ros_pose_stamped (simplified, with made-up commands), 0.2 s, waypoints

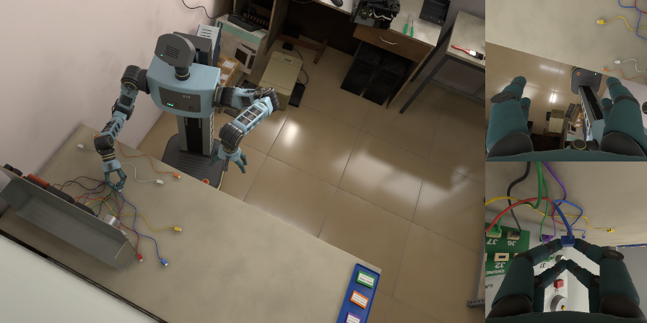R 529 -205 121, 71 43 -55, -51 86 0, 10, tips 19 -11 129, 19 16 130, -19 5 130, -19 -4 130. L 455 299 461, 0 0 -100, 0 -100 0, 112, tips 19 66 131, 19 -66 131, -19 -66 131, -19 66 131. Base. Camera 1097 372 1730, -46 -1 -89, -19 98 8
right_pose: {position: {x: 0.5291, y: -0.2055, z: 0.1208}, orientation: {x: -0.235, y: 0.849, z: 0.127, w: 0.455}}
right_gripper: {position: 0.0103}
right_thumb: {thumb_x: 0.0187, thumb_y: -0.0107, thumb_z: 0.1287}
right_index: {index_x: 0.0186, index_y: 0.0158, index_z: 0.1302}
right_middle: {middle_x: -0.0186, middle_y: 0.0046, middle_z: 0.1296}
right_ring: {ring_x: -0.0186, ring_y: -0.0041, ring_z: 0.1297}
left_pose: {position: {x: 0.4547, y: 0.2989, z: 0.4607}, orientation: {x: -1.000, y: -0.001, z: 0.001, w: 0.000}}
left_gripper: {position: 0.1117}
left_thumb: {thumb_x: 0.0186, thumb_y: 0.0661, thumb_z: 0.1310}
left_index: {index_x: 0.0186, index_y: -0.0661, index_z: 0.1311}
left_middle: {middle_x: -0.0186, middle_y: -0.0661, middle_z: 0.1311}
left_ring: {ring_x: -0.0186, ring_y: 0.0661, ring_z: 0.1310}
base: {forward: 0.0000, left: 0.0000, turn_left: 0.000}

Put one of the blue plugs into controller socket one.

right_pose: {position: {x: 0.5291, y: -0.2060, z: 0.1206}, orientation: {x: -0.235, y: 0.849, z: 0.127, w: 0.455}}
right_gripper: {position: 0.0000}
right_thumb: {thumb_x: 0.0186, thumb_y: 0.0222, thumb_z: 0.1054}
right_index: {index_x: 0.0196, index_y: -0.0332, index_z: 0.0827}
right_middle: {middle_x: -0.0186, middle_y: -0.0394, middle_z: 0.0811}
right_ring: {ring_x: -0.0186, ring_y: 0.0398, ring_z: 0.0802}
left_pose: {position: {x: 0.4546, y: 0.2981, z: 0.4609}, orientation: {x: -1.000, y: -0.001, z: 0.001, w: 0.000}}
base: {forward: 0.0025, left: -0.0053, turn_left: -0.069}
